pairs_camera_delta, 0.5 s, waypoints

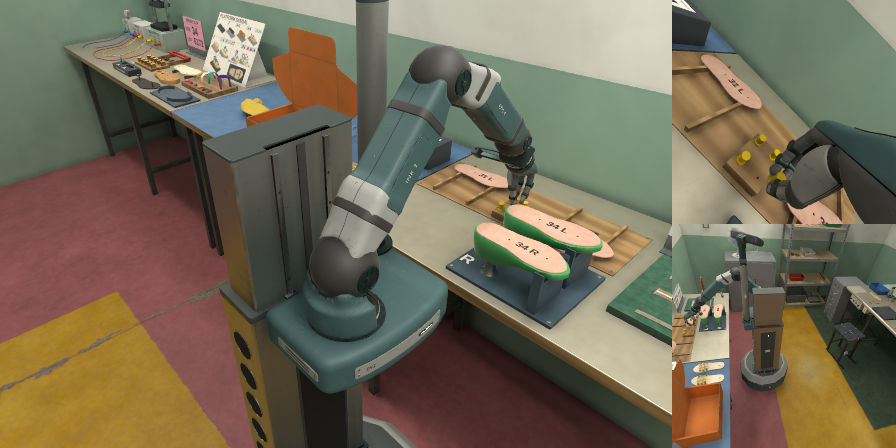R 461 -65 1272, 3 83 55, 72 -41 56, 5, tips 15 34 124, 24 54 125, 6 55 125. Base. Camera 748, -4 -83 -55

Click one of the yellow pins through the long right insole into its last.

position x=-30 y=-23 z=-108 rotation rx=+0.0 ry=+3.2 rz=+2.0 grip=-5 thumb thumb_x=+0 thumb_y=+6 thumb_z=-2 index index_x=+0 index_y=-3 index_z=-1 middle middle_x=+0 middle_y=-3 middle_z=-2 | base forward=+0 left=+0 turn_left=+0.0
